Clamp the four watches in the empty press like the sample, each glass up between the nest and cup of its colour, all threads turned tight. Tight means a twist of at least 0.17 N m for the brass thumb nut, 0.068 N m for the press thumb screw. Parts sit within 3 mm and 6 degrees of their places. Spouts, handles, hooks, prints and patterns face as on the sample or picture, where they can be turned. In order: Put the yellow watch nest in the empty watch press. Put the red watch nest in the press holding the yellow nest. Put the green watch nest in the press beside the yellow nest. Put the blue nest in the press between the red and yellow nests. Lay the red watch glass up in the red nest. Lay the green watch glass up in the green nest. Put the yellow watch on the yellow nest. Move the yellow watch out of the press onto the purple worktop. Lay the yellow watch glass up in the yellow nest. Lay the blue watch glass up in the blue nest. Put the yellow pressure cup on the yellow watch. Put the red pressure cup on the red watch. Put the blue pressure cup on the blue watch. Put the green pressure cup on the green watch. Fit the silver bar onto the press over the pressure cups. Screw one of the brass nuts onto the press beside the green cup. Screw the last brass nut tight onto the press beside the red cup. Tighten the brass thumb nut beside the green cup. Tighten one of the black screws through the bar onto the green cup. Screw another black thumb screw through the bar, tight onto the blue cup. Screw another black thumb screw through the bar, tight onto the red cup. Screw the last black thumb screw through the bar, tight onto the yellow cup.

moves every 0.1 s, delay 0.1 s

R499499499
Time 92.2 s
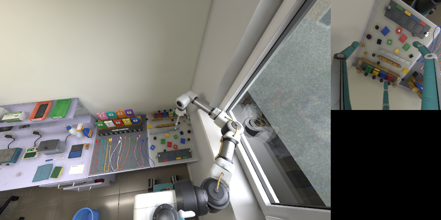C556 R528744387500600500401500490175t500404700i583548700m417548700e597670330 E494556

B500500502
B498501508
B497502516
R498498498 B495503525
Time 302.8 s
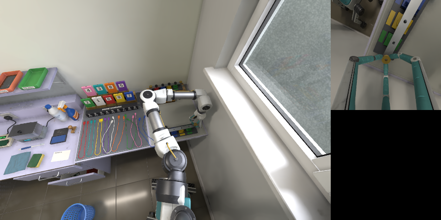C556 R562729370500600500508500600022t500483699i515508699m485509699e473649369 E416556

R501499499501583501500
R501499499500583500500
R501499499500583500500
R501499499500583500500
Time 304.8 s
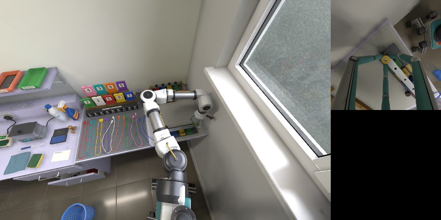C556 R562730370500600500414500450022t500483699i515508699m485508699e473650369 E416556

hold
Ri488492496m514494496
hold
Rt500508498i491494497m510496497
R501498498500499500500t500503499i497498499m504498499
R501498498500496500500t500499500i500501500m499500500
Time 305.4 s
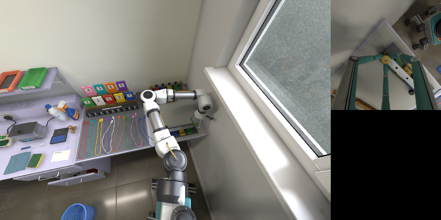C556 R562730370500600500412500452023t500482699i515508699m484508699e473650369 E416556

R501498498500484500500t500499500i501501500
R501499498500469500500t500498500i502501500m499501500
R500499499500450500500t500498500i502501500m499501500
R500499499500435500500t500496500i503502500m498503500
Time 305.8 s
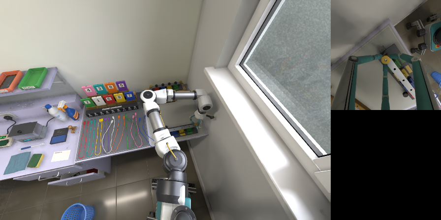C556 R562729369500600500428500431028t500480699i517510699m481509700e473649369 E416556

R500499499500424500500t500498500m498502499
R501499499500420500500t500498500i502501500m498502499
R501499499500418500500t500499500i502501500m499501500e501502500
R501499499500417500500
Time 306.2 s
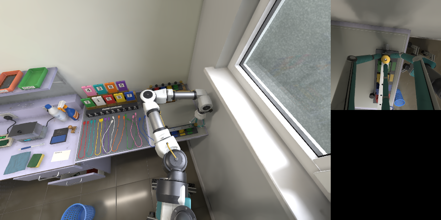C556 R562730370500600500502500400033t500477699i520511699m479511699e473649369 E416556

R501499499500417500500t500499500
R501499499500417500500m500501500
R501499499500417500500
R501499499500417500500
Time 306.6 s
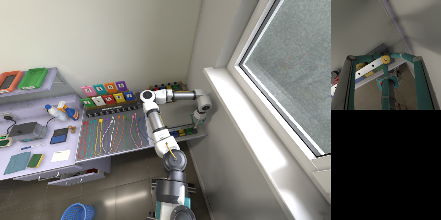C556 R561730370500600500579500439035t500476699i521512699m479512699e472650369 E416556

R501499499500417500500
R501499499500417500500
R501499499500416500500
R501499498500416500500
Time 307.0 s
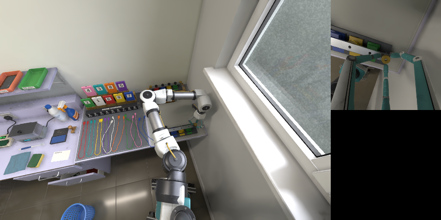C556 R561730370500600500597500523035t500476699i521512699m479512699e472649369 E416556

R501499498500417500500e500502500
R501499498500417500500
R501499499500417500500
R501499499500417500500
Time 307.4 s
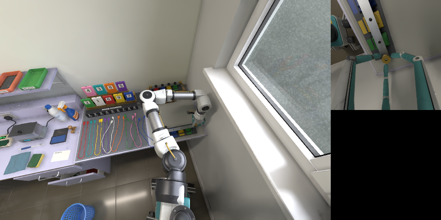C556 R560731370500600500543500590035t500476699i521512699m479512699e472650369 E416556

R501498499500417500500
R501498499500417500500
R501499499500417500500
R500499499500418500500t500502500i498499500m502498500
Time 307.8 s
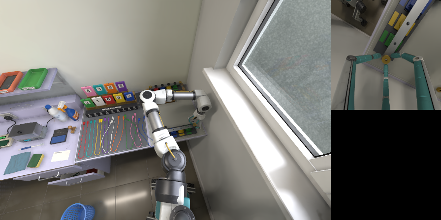C556 R560731370500600500457500590035t500476699i521512699m479512699e472650369 E416556

R500499499500427500500t500504500i496498500m504497500
R501499499500439500500
R501499499500460500500t500504500i496498500m504498500
R501499499500482500500t500504500i496498500m504498500
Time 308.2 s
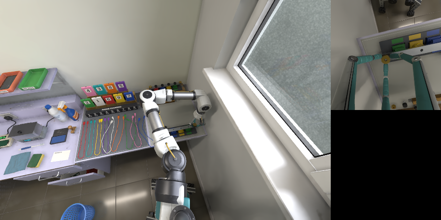C556 R560731370499600500409500541026t500480699i517510699m483510699e472649369 E416556

R501499499500507500500m504498500
R500499499500529500500t500500501i500499500m502500500
R500499499500550500500t500504499i494497498m507496498
R501499498500566500500t500509497i489495496m511493495
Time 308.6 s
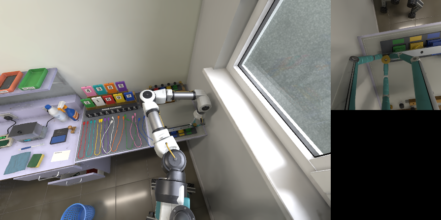C556 R560731370500600500418500557024t500481700i516508699m484510700e472649369 E416556

R501499498500576500500t500508497i490496497m509493496
R501499498500581500500i490497497
R501499499500583500500t500507498i489496497m510492496e501506501
R501499499500583500500t500508498i487495496m512491496
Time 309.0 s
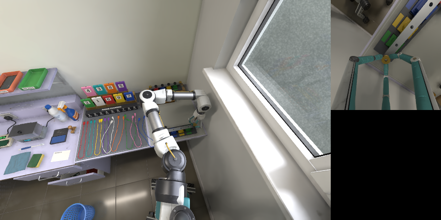C556 R560731370500600500487500599022t500483699i515508699m485509699e472649369 E416556

R501499499500583500500t500509497i486494495m513490495
R501499499500583500500
R501499498500583500500i486495495
R501499498500583500500
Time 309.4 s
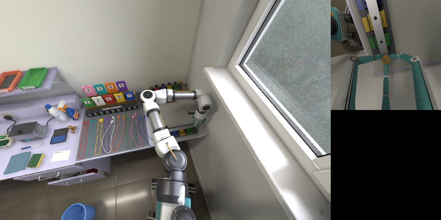C556 R561730370500600500569500572022t500483699i515508699m485509699e473649369 E416556

R501499498500583500500
R501499498501583500500
R501499498501584500500
R501499498500584500500
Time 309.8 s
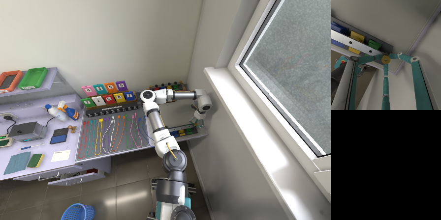C556 R561730370500600500600500492022t500483699i515508699m485509699e473649369 E416556

R501499498500584501500i485496495m512490495
R501499498500583501500
R501499498500583500500
R500499498500583500500
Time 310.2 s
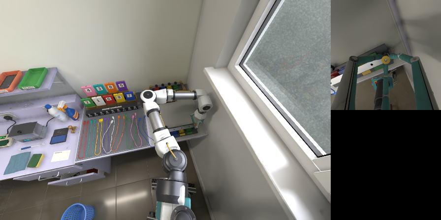C556 R562730370500600500556500417022t500482699i514508699m484508699e473650369 E416556

R500499498500583500500
R500499498500583500500
R500499498500583500500
R500499498500582500500
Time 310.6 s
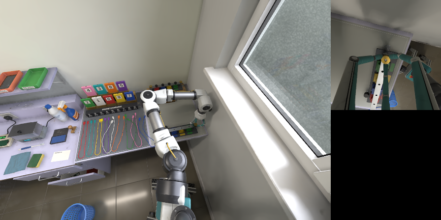C556 R562730370500600500470500405022t500482699i514508699m484508699e473650369 E416556

R500499498500573500500
R500499499500561500500i486497496
R500499499500541500500
Rt500506498i491499498m509494497
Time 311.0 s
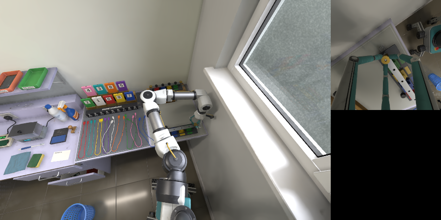C556 R562730370500600500416500446022t500482699i514508699m484508699e473650369 E416556

Rt500507498m510493496
Rt500508498i489497497m512492496
Rt500507498i491498497m509494496
Rt500508498i490498497m511493496
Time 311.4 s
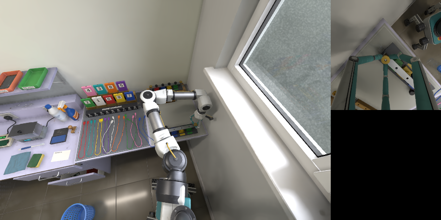C556 R561730370500600500412500453022t500482699i514508699m484508699e473650369 E416556

Rt500505499i493499499m507495498
R501498499501499501500t500502500i498500500m502498500
R501498499501497501500t500499500i501500500m499500500
R501499499500488500500t500499500i501501500m499501500
R501499499500476500500t500498500i501501500m499501500
R500499499500457500500t500498500i502501500m498501500
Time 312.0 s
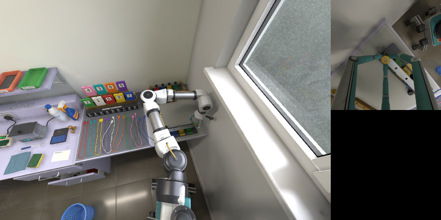C556 R562730370500600500417500445026t500480699i516509699m482509700e473650369 E416556

R501499499500440500500t500496500i503502500m497502500
R501499499500429500500t500498500i504502500m497502500
R501499499500424500500t500498500m498502500
R501499499500422500500i502501500
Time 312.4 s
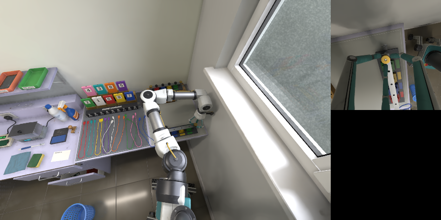C556 R561730370500600500470500404034t500477699i520511699m479511700e473649369 E416556

R501499499501422500500e500503500
R501499498501421500500
R501499498501421500500
R501499498500421500500
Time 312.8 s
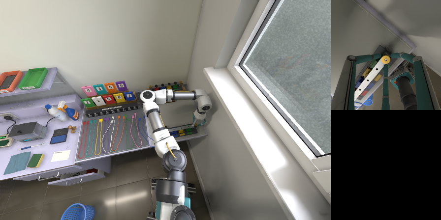C556 R561731370500600500552500414035t500476699i521512699m479512700e472650369 E416556

R501499499500421500500
R501499499500421500500
R501499499500421500500
R501498499500421500500
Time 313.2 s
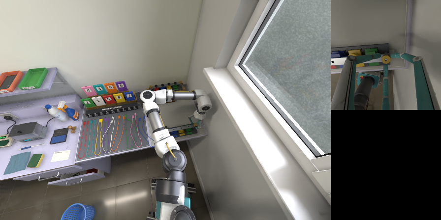C556 R561731370500600500598500482035t500476699i521512699m479512700e472650369 E416556

R501498499500421500500
R501499499500421500500
R501499499500421500500
R501499499500421500500
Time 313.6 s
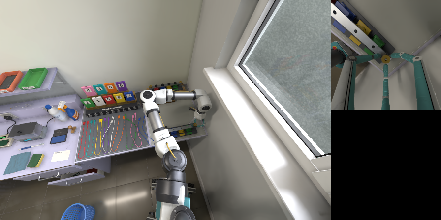C556 R561731370500600500578500562035t500476699i521512699m479512700e472649369 E416556

R501499499500421500500
R501499499500421500500
R501499498500421500500e499502500
R501499498500421500500
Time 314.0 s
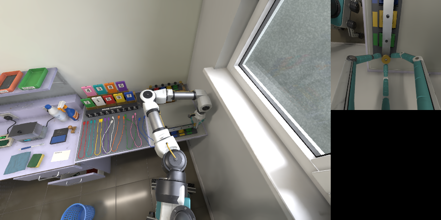C556 R561731370500600500505500600035t500476699i521512699m479512700e472649369 E416556

R500499498500421500500
R500499499500421500500
R500499499500423500500t500502500i498499500m503499500
R501499499500433500500t500505500i496498500m505498500
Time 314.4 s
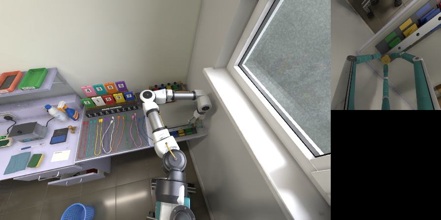C556 R561731370500600500429500570035t500476699i520512699m479512700e472649369 E416556

R501499499500447500500m505497500
R501499499500466500500t500505500i496498500m505497500
R501499499500485500500t500505500i496497500m505497500
R501499499500506500500t500499500i496497500m501500499
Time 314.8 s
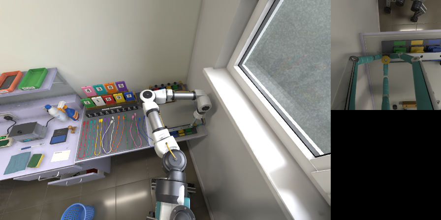C556 R561731370500600500405500531024t500482700i516509700m483509700e472649369 E416556

R501499499500524500500t500501500i498499500m504499499
R501499499500544500500t500506498i493497498m509495497
R501499499500560500500t500511497i488494495m514492495
R501499499500571500500t500508498i489495496m511493496
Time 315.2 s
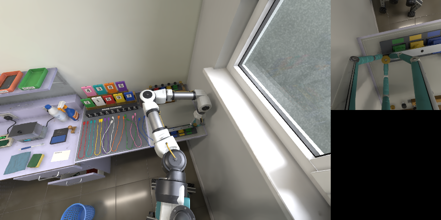C556 R561731370500600500422500563022t500483699i516508700m485509700e472649369 E416556

R501499499500576500500t500507498m511493496
R501499499500578500500m512492496
R501499499501579500500t500508497i487495495m513491495
R501499499501579500500t500510497i486494495m514491495
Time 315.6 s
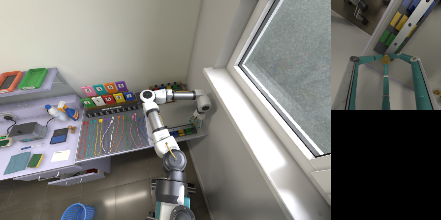C556 R561731370500600500493500600022t500483699i516507699m485509700e472649369 E416556

R501499498500579500500i485494495m515490495
R501499498500579500500m515490494e500505500
R501499498500579501500
R501499498500579500500i485495495
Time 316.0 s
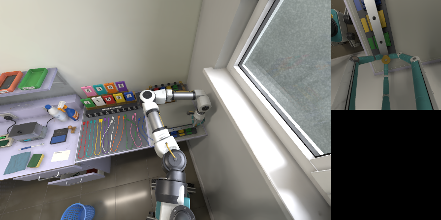C556 R560731370500600500570500571021t500483699i516507699m485509700e472650369 E416556

R501499498500579500500
R501498498500579500500
R501498498500579500500
R501499498500579500500
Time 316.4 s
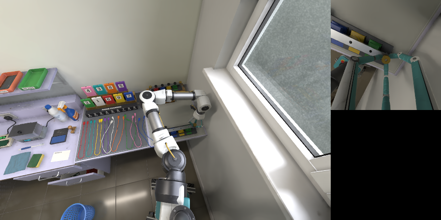C556 R560732370500600500600500494022t500483699i516507699m486509700e472651369 E416556

R501499498500579500500
R501499498500579500500
R501499498500579500500
R501499498500579500500
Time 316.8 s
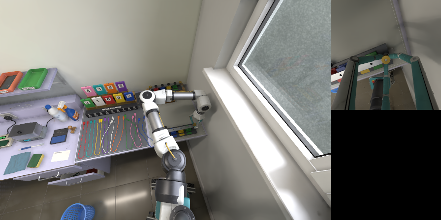C556 R560732370500600500562500421022t500483699i516507699m485509700e472650369 E416556

R501499498500579500500
R501499498500579500500
R501499498500580500500e501504501
R500499498500580500500
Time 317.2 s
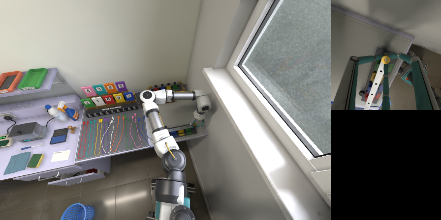C556 R560732370500600500482500402021t500483699i515507699m485509700e472650369 E416556

R500499498500577500500
R500498498500567500500i485496495m515491494
R501499498500554500500
R500499499500535500500
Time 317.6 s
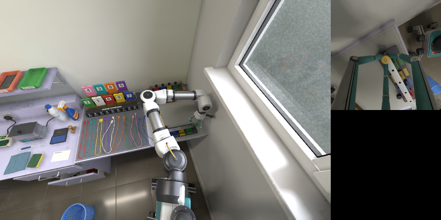C556 R561731370500600500419500441021t500483699i515508699m485509700e473650369 E416556

hold
hold
hold
hold
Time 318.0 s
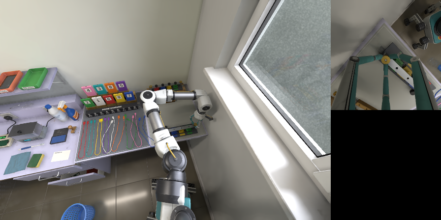C556 R561731370500600500411500455022t500483699i515508699m485509700e472650369 E416556

hold
Rt500508498i489497497m512494496
R501498499500497500500t500503499i496499499m504498499
R501498499500487500500t500499500i501500500m499500500
R501498499500475500500t500499500i501501500m499501500
R500499499500457500500t500498500i501501500m499501500
R501499499500441500500t500498500i502501500m498501500
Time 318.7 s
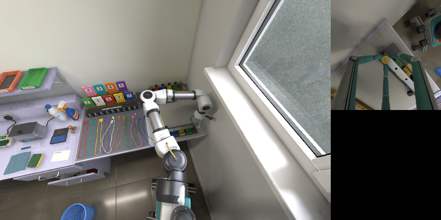C556 R561730370500600500419500442025t500481699i517509700m483509700e473650369 E416556

R500499499500429500500t500495500i504502500m496503500
R501499498500424500500t500495500i504502500
R501499498500422501500t500497500i503502500
R501499498500422501500
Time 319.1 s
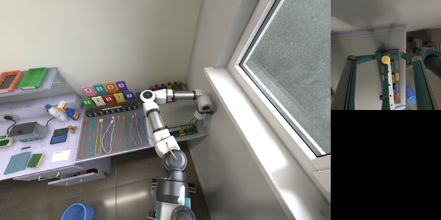C556 R561730370500600500479500402035t500476699i520511700m479512700e473650369 E416556

R501499499500421500500e501502500
R501499499501421500500
R501499499501421500500
R501499499500421500500
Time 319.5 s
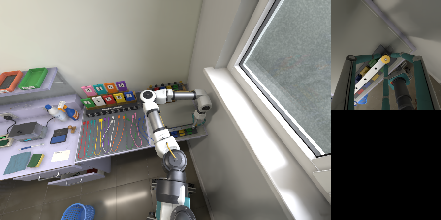C556 R561731370500600500559500419036t500475699i521512700m479512700e472650369 E416556

R501499499500421500500
R501499499500421500500
R501499499500421500500
R501499499500421500500
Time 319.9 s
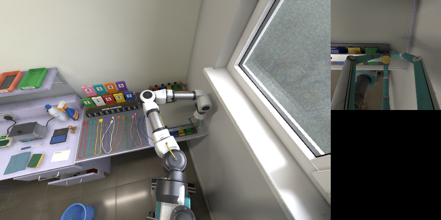C556 R561731370500600500600500491036t500475699i521512700m479512700e472650369 E416556

R501499499500421500500
R501499499500421500500
R501499498500421500500
R501499498500421500500e500503500
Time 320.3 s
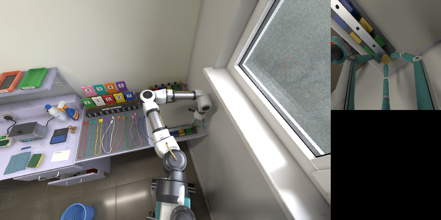C556 R561731370500600500573500569036t500475699i521512700m479512700e472649369 E416556

R501498498500421500500
R501498499500421500500
R501499499500421500500
R500499499500421500500
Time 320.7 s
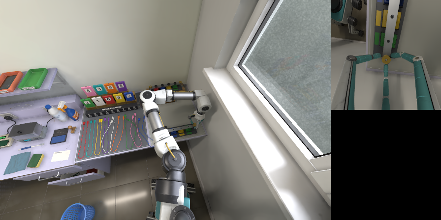C556 R560731370500600500496500600036t500475699i521512700m479512700e472650369 E416556

R500499499500421500500
R501499499500423500500t500503500i497499500m503498500
R501499499500433500500t500505500i495498500m505497500
R501499499500447500500t500505500
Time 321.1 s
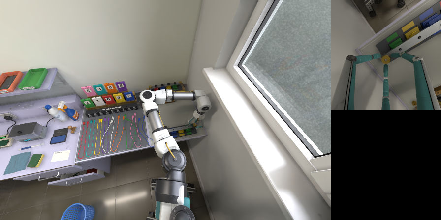C556 R560732370500600500423500564033t500477699i520511700m480512700e472650369 E416556

R501499499500466500500t500505500i495498500m505497500
R501499499500485500500t500505500i496497500m501499499
R501499499500506500500t500505500i500499500
R501499499500524500500t500503499i496497498m507497498
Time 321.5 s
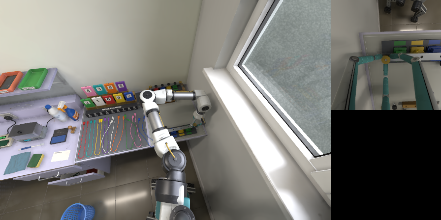C556 R560732370500600500405500533025t500482700i516510700m483509700e472650369 E416556

R500499499500544500500t500506497i490494496m513494496
R500499498500560500500t500507497i488494496m513493496
R500499498500571500500m510493497
R501499498500576500500
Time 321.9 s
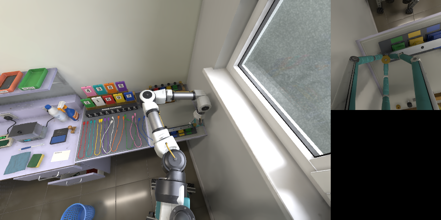C556 R560732370500600500430500571022t500483699i515509699m485509699e472650369 E416556

R501499498500578500500t500508498i489494496m511492496
R501499498500579500500t500509497i488493495m513492495
R501499498500579500500t500510497i486492495m515491495
R501498499501579500500
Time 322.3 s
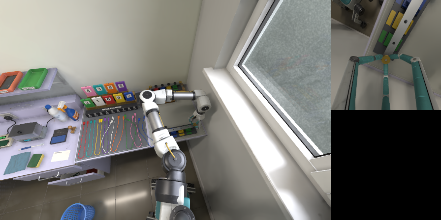C556 R560732370500600500506500600022t500483699i515509699m485509699e472650369 E416556

R501498499501579500500m514490495e502505501
R501498499501579500500
R501499499500579501500
R501499499500579501500
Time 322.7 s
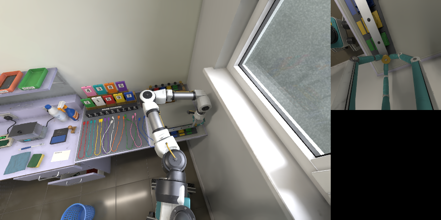C556 R561731370500600500579500562022t500483699i515509699m485509700e473650369 E416556

R501499498500579501500
R501499498500579500500
R500499498500579500500
R501499499500579500500
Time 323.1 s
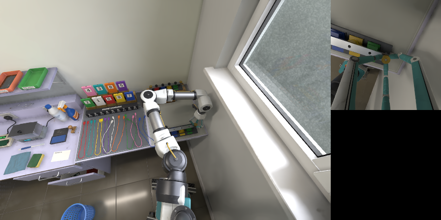C556 R562731370500600500598500482022t500483699i515509699m485509699e473650369 E416556

R501499499500579500500
R501499499500579500500
R501499498500579500500
R501499498500579500500
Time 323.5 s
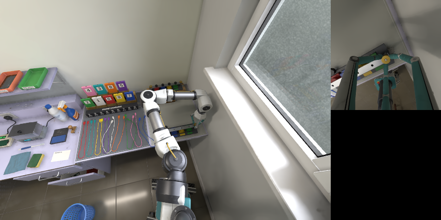C556 R562731370500600500551500414022t500483699i515509699m485509700e473650369 E416556

R501499498500579500500
R501499499500579500500
R501499499500579500500
R501499499500577500500
